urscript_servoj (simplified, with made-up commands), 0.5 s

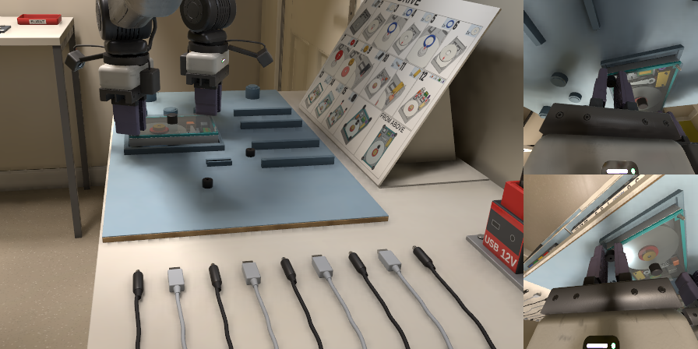R joints 3 12 -114 85 -2 -72 -56, -76 -9 57, 0 0 -100, 18 98 0, 15. L joints -38 9 -30 96 -14 -60 26, 38 112 56, 0 0 -100, -18 -98 0, 15. Torso joints 671. Base. Camera 144 -859 347, 0 92 -40, 100 2 3
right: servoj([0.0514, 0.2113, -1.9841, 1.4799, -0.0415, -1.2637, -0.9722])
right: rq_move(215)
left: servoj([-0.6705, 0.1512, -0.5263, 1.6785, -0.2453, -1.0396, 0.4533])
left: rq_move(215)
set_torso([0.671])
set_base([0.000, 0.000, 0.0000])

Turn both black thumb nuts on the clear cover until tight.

right: servoj([-0.1368, 0.2616, -1.7047, 1.4786, -0.1835, -1.2419, -0.4191])
right: rq_move(255)
left: servoj([-0.5206, 0.3349, -0.8087, 1.6774, -0.1860, -1.0977, -0.0249])
left: rq_move(255)
